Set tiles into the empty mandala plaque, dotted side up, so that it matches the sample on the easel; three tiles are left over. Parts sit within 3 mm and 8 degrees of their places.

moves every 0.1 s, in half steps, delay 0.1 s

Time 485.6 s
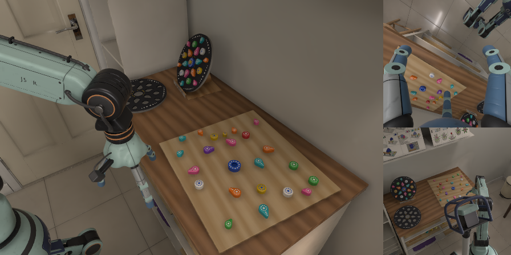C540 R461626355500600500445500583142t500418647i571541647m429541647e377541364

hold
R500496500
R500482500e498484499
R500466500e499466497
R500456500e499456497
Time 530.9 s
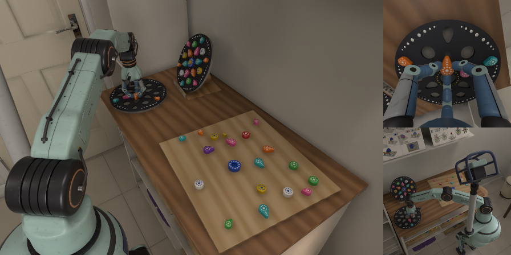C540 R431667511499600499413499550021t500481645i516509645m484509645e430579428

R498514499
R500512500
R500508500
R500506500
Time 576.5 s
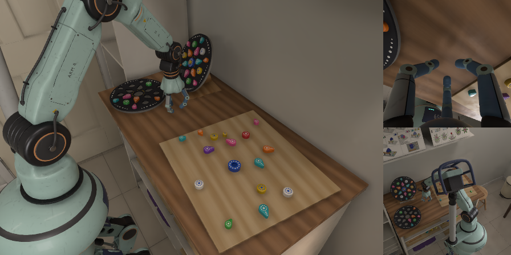C540 R480662475499600501559501419038t500473647i523513646m477513646e443538425

R566500388498512499500
R564500387498512499500
R566500388498510499500
R566500388498510499500
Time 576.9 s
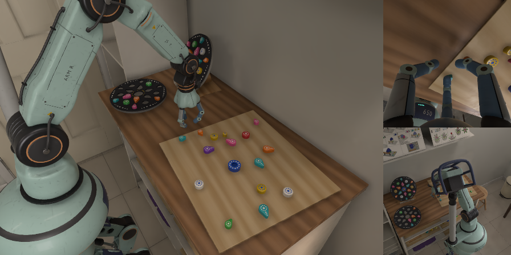C540 R494662451499600501551501414038t500473647i523513646m477513646e448535414

R565500390498512499500
R567500386498512499500
R567500386498512499500
R566500388498510499500
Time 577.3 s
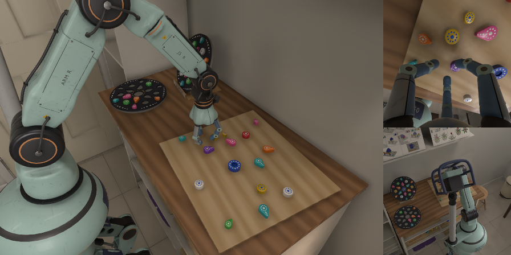C540 R511662423500600501543501410038t500473647i523513646m477513646e456535401

R565502390498510499500
R566500388498512499500
R565500390498512499500
R565500390498512499500
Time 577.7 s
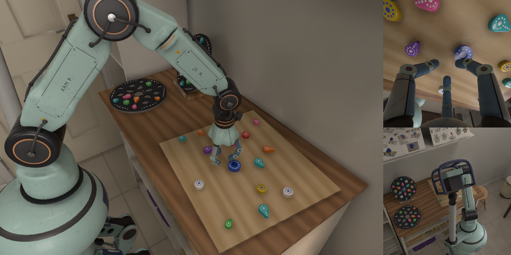C540 R523662401500600501536501407038t500473647i523513646m477513646e461538393

R565502390498512499500
R565502390498510499500
R563500393498510499500
R555502403498510499500
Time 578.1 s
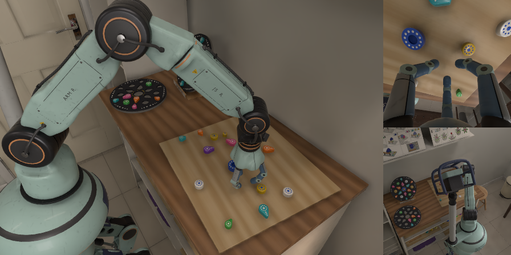C540 R539662374500600501527501404038t500473647i523513646m477513646e472547379

R540510429498508499500
R526516458
R515516478498502499500
R504514493
